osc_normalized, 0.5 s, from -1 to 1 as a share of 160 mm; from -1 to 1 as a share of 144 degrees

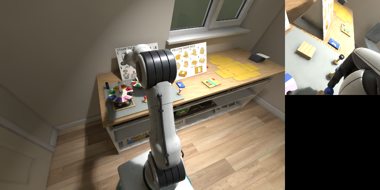R 604 -233 101, 0 0 -100, -24 -97 0, 6, tips 22 45 176, 23 84 178, 9 62 97, -14 57 87, -30 57 78. Camera 14 120 688, 62 -31 -72, -44 -90 0

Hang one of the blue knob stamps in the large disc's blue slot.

[-0.320, 0.597, 0.241, 0.000, 0.000, 0.000, 1.00, 0.000, 0.000, 0.000, 0.000, 0.000, 0.000, 0.001, 0.002, -0.037, 0.001, 0.007, -0.027, -0.008, 0.010, -0.029]
